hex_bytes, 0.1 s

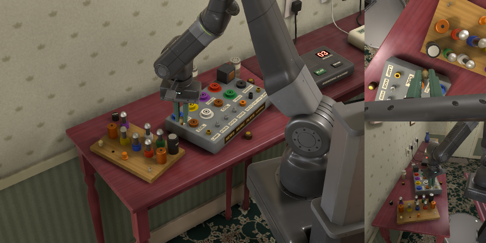R -36 1105 1382, 0 100 0, -98 0 20, 13. Camera 2025, -2 63 78, 100 3 0

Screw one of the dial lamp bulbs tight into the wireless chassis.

7E96EF8578027FE581EFF
